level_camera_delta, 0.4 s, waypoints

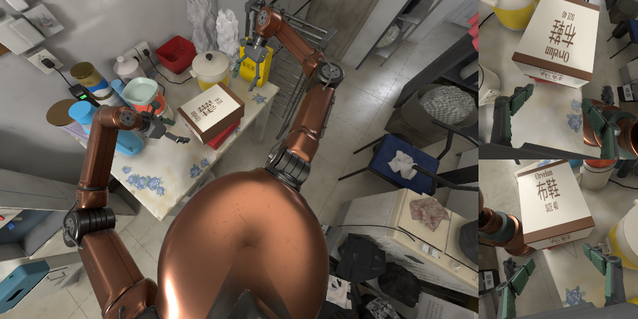R 18 633 681, -38 87 -33, -66 0 75, 112. L -283 658 398, 37 86 34, 66 1 -75, 112. Camera 876, 0 93 36, 100 0 0

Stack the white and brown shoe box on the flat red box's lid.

R528447482500500500526 L513446469499500499526
